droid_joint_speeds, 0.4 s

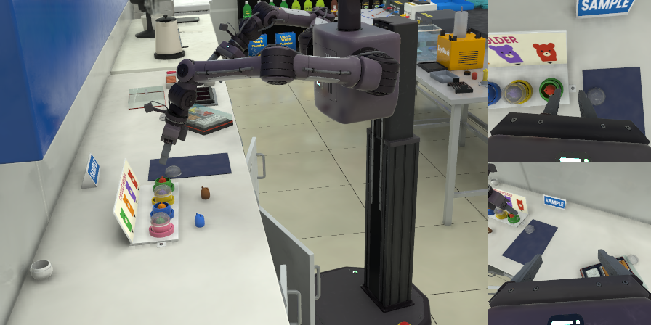R joints 83 122 -57 144 -56 6 -72, 404 -371 1108, 75 8 -66, 21 -97 11, 110. L joints 103 0 -112 56 -62 10 -49, 662 -36 955, 34 -12 -93, -35 -94 0, 34. Torso joints 698. Base. Camera 931 1727 1664, -26 -88 -39, -95 31 -6

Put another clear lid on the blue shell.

[0.00, -0.01, 0.01, 0.01, -0.01, -0.01, 0.01, 0.00, -0.09, -0.26, -0.01, -0.04, 0.15, 0.01, -0.18, 0.39, 0.000, 0.000, 0.000, 0.000]
